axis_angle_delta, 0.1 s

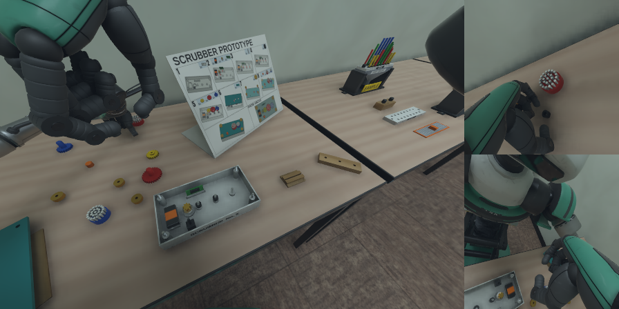R 378 106 274, -1 0 -100, -91 41 1, 10, tips 18 29 106, 17 65 108, 6 43 74, -10 40 66, -22 39 60. L 711 379 10, -1 0 -100, -68 -74 1, 21, tips 16 -22 106, 17 -72 108, 6 -43 74, -10 -40 66, -22 -39 59. Base. Head 0 26. Camera 244 0 371, 69 0 -72, 0 -100 0

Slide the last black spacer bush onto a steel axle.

right position: 0.0 0.0 0.0; thumb: 0.0 0.0 0.0; index: 0.0 0.0 0.0; middle: 0.0 0.0 0.0; ring: 0.0 0.0 0.0; little: 0.0 0.0 0.0
left position: 0.4 0.1 -1.1; gripper: 1.4; thumb: 0.1 -0.4 0.0; index: 0.1 0.5 0.0; middle: 0.0 0.0 -0.1; ring: 0.0 0.0 -0.1; little: 0.0 0.0 0.0
base: 0.0 0.0 0.0
